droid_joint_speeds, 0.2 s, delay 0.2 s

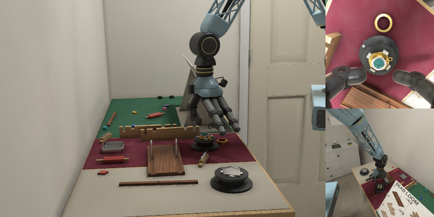R joints -11 23 17 126 -12 33 -106, 520 219 80, 0 0 -100, -79 61 0, 40, tips 0 -33 158, 30 125 157, 0 31 161, -30 124 157. Torso joints 488. Base. Camera 225 1454 468, 33 -91 -25, -94 -33 -4

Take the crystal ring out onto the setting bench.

[-0.01, 0.10, -0.02, 0.00, -0.04, -0.09, 0.01, 0.78, 0.000, 0.005, -0.001, 0.000, 0.004, -0.006, 0.000, 0.000, 0.000, 0.000, 0.006, -0.004, 0.000, 0.000, 0.000, 0.00]
